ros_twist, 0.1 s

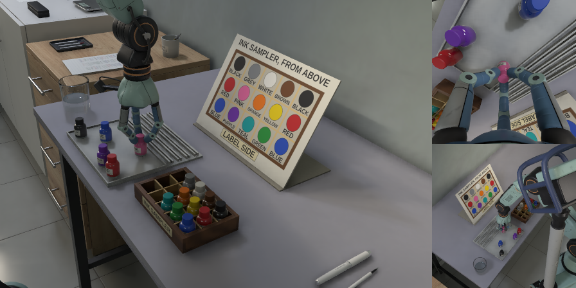R 409 220 805, 0 0 -100, 72 70 0, 16, tips 0 -16 146, 13 7 147, -14 8 147. Base. Camera 479 -731 1343, 10 86 -51, 100 -9 4

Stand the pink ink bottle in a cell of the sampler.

twist: {linear: {x: 0.000, y: 0.000, z: 0.042}, angular: {x: 0.00, y: 0.00, z: 0.00}}
gripper: {position: 0.000}
thumb: {thumb_x: 0.000, thumb_y: -0.043, thumb_z: 0.024}
index: {index_x: 0.047, index_y: 0.038, index_z: 0.041}
middle: {middle_x: -0.054, middle_y: 0.027, middle_z: 0.034}
cmd_vel: {linear: {x: 0.000, y: 0.000}, angular: {z: 0.00}}
